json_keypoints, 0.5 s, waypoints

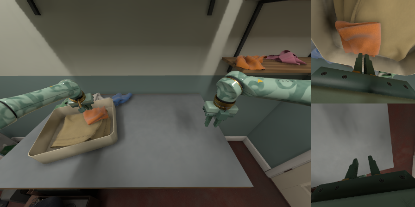R 466 -261 168, 0 0 -100, -8 -100 0, 31. L 646 426 107, 38 12 -92, -32 95 -1, 7. Base. Head 0 40. Camera 154 0 555, 77 0 -64, 0 -100 0
{"right": {"points": [465.8, -260.3, 288.2, 468.1, -235.4, 168.1, 464.1, -285.7, 168.2]}, "left": {"points": [601.2, 412.0, 216.9, 642.2, 438.9, 106.5, 650.7, 413.4, 106.8]}, "base": [0.0, 0.0, 0.000], "head": [0.001, 0.698]}

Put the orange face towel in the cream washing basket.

{"right": {"points": [466.0, -260.6, 288.0, 468.2, -235.6, 167.9, 464.2, -285.9, 168.0]}, "left": {"points": [617.5, 428.2, 172.3, 659.7, 456.2, 62.5, 668.6, 429.2, 62.8]}}
